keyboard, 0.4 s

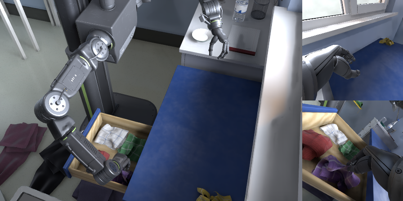R -165 1131 580, 3 100 6, 32 -7 94, 0, tips 12 32 106, 21 40 105, 4 43 106, -10 36 101, -24 40 92. L 257 883 988, -31 82 -49, -80 5 60, 29, tips 13 -18 105, 18 -60 105, 3 -60 105, -11 -60 102, -23 -62 92. Base. Camera 1217, -2 77 64, 100 3 0

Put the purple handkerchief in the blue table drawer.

R> d8 f24 w25 k1
